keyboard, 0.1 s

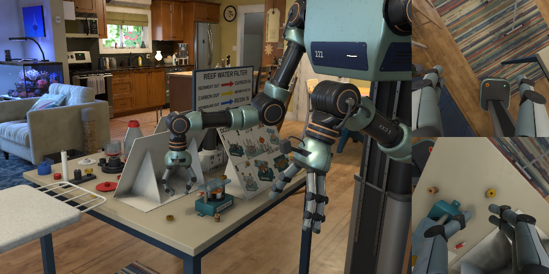R -89 487 1166, 1 100 0, -100 1 -6, 29, tips 0 -24 145, 12 23 146, -12 23 147. L 177 324 689, -33 94 -10, -31 0 95, 126, tips 0 75 145, 12 -74 147, -12 -74 147. Base. Camera 1386, 0 25 97, 100 -1 0

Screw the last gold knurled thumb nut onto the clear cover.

R> a8 f13 s5 q9
